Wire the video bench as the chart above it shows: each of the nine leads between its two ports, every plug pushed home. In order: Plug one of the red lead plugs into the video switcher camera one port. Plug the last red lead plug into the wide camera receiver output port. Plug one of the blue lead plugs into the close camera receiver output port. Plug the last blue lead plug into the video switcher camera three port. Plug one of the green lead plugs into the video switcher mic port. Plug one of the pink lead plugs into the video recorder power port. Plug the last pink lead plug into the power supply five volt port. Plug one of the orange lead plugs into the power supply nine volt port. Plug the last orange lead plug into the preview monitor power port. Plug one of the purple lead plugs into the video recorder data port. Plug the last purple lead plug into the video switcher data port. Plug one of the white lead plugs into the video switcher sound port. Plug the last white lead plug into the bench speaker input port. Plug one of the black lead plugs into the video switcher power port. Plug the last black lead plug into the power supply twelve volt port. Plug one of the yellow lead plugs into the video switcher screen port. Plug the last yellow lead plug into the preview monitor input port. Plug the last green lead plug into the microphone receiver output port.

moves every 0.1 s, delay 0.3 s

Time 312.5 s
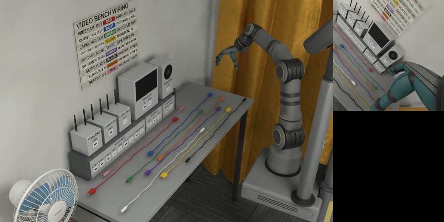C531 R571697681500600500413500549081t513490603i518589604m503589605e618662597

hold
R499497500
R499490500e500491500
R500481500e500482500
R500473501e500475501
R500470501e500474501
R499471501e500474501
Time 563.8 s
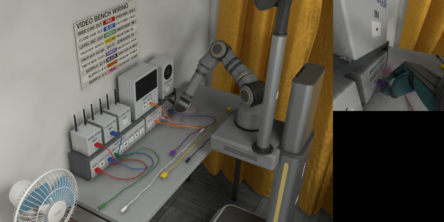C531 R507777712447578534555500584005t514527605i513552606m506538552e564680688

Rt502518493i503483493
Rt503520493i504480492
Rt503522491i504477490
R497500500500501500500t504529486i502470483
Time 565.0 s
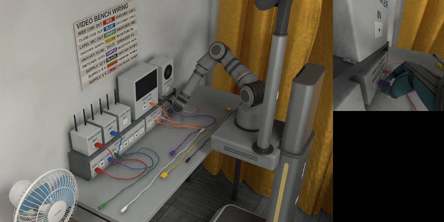C531 R506777712450578537560500580003t511529604i513552605m506538552e562682688

R492500504
hold
hold
hold
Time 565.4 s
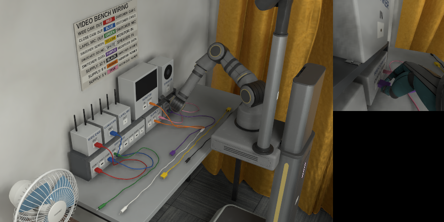C531 R505777713451578539562500578003t511529604i513552605m506538552e561683688

R496501502
Rt507523490i504477490
R498501501t502508498i501492498
R499500500t500499500i499500500
R500500499t500498500i499501500
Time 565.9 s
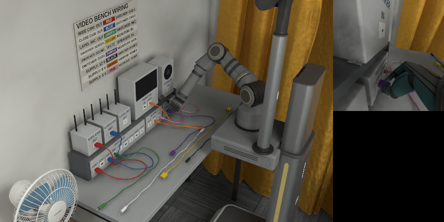C531 R504777713451578539562500578003t511529604i513552605m506538552e561683688

R501500499t501500500i500499500
R503498498t501500500i500499499
R504495497t500497500i500502499e505497502
R507489495t500491500i500506499m500500502
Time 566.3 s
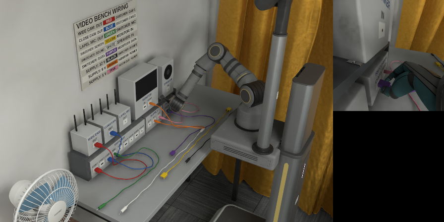C531 R504777713451578539562500579006t511527604i512555606m506538552e561683688

R510483494t501492500i500506499m500499506
R511476492500499500500t501496500i500503500
R509471489500497501500t501499500i500499500m500500505
R504466484500493501500m500500505
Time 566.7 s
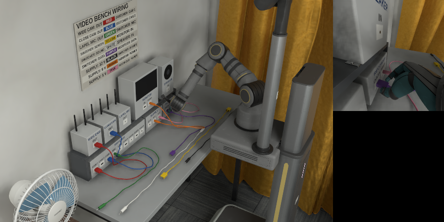C531 R505776712451578539562500579011t511524604i512557605m506538553e562682688

R496463480500489501500m500499503
R487459476500484500500m500500502
R480457473501480501500e520469479
R477455471501478501500e522470477
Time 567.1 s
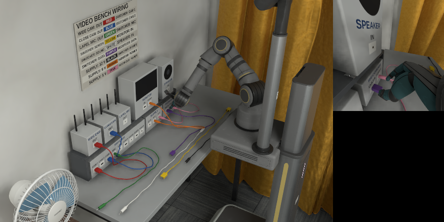C531 R508766708448577537559501581016t512520604i512559605m506537560e567673685

R476456470500477501500
R475460468500477501500
R475466466500476502500
R475477461500476502500
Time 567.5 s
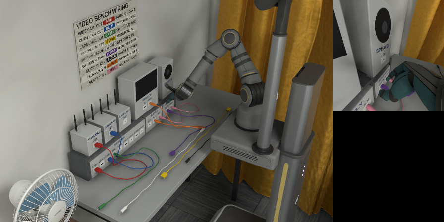C531 R502751698441576525540500592016t512520604i513559605m506537562e574661678

R476488457500477502500e503495492
R476498453500477502500e495502501
R476505450499477503500e489507507
R477508449499476503500e485510509
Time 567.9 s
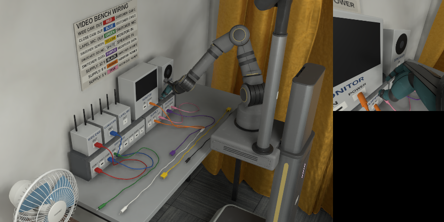C531 R493739686435575508512500599016t512520604i513559605m506537562e580654669

R478510448499476503500e482513510
R481513450500476502500e481515511
R484516452500477501500e480516511
R491521455500477500500
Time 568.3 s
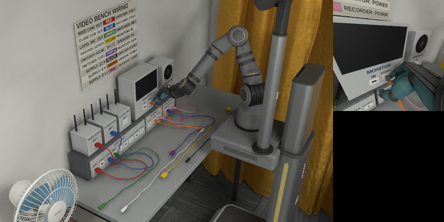C531 R485739668433574489484501599016t512520604i513559605m506537562e577655670

R497525458500477499500
R502528459501476499500
R504530460501476499500
R505531461501477498500
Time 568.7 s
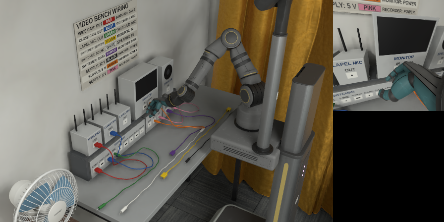C531 R479745650438573471457500590016t512520604i513559605m506537562e570661674

R505531462501477498500
R505529465502479498500
R505525469502481499500
R504519477501486499500
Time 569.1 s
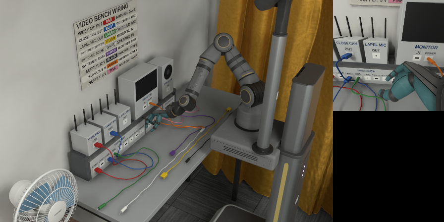C531 R480755635450574456433500575016t512520604i513559605m506537562e563668677

R503512484500490499500
R501506492
hold
R500500500
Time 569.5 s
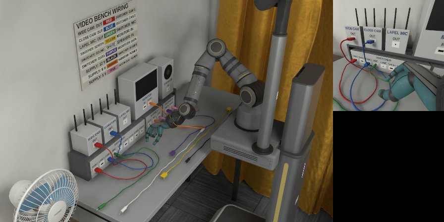C531 R482765623463576447418499557016t512520604i513559605m506537562e556676678

hold
hold
B497503500
B488512500
B477523500
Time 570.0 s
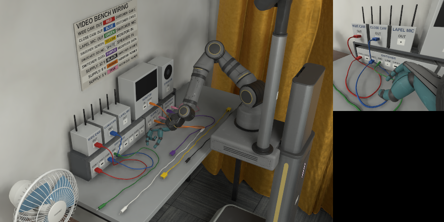C531 R483766620466577445415500553016t512520604i513559605m506537562e555677678

B470530500
B469530500
B475524500
B486514501
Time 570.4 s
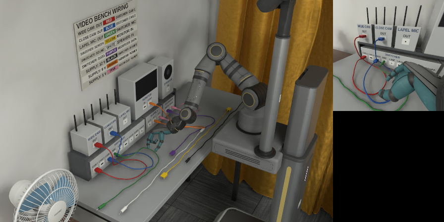C531 R484766612466576445415500553016t512520604i513559605m506537562e557677672

hold
hold
R500500502
hold
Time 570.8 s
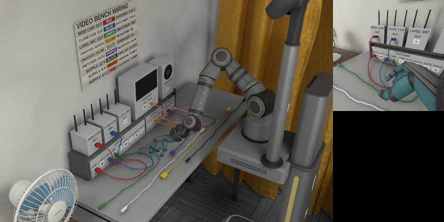C531 R488766599466577446415500553016t512520604i513559605m506537562e560677658

hold
hold
R502498506
R503495512499500501500
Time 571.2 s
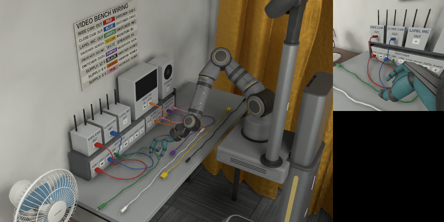C531 R487766599466577445415500553016t512520604i513559605m506537562e560677658

R507491523498500501500
R510488534497500502500
R513487545495500503500
R516489552493500504500
R519493556492500505500
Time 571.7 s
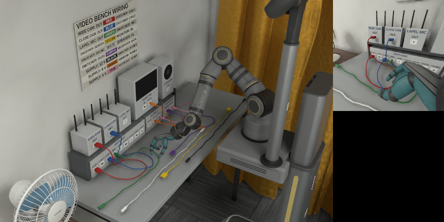C531 R488765603465576445415500553016t512520604i513559605m506537562e563676660

R522498555493500505500
R526505551496500503500
R531511544500500500500
R535518536505500497500
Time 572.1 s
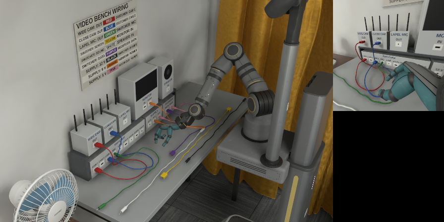C531 R493761620462570440415500553016t512520604i513559605m506537562e579677671

R537522528508500495500
R532524520508499494500
R525522514507499495500
R515517509e506504502
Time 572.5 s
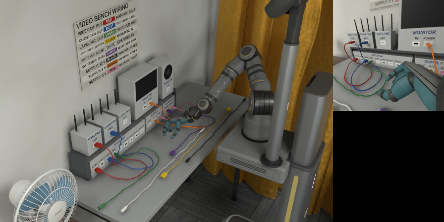C531 R504764636461569439416500554016t512520604i513559605m506537562e598683679

R508512505502500498500e503506503
hold
hold
hold
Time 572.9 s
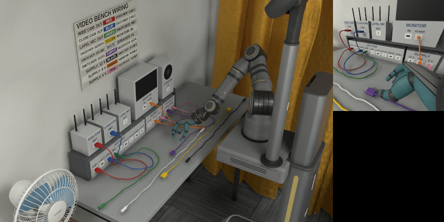C531 R514772642465576445415500553016t512520604i513559605m506537562e603683679

hold
R498502498
R496505495
R493510490
R491513486
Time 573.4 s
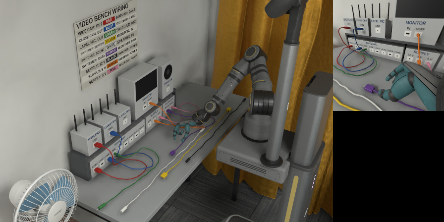C531 R514774642466577445415500553016t512520604i513559605m506537562e603684680

R489516483
R489517483
R490516486
R493514490
